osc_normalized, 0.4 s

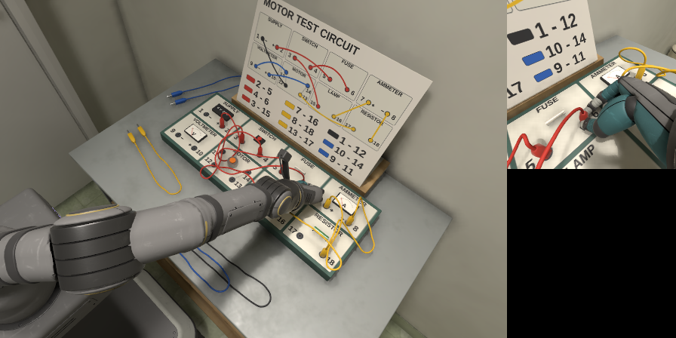R 616 -239 54, 49 48 -73, 48 -84 -24, 0, tips 8 29 104, 15 45 104, 6 38 53. Base. Camera 217 -392 744, 42 33 -84, 67 -74 4

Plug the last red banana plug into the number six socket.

[0.005, -0.004, 0.035, 0.000, 0.000, 0.000, 0.90, -0.029, -0.138, 0.051, -0.020, 0.118, 0.054, 0.000, 0.000, 0.000, 0.000, 0.000, 0.000]
